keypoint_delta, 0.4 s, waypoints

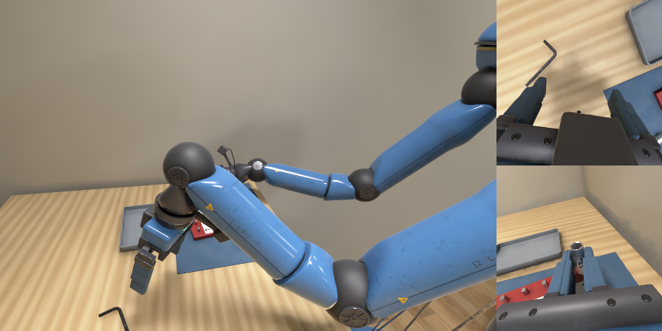R -155 422 725, -96 24 -15, -16 -1 99, 17. L -138 392 377, -29 96 7, 30 3 95, 94. Camera 470, 3 42 91, 100 -8 0

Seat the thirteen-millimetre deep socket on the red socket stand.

R499503500498500516504500483 L500500500
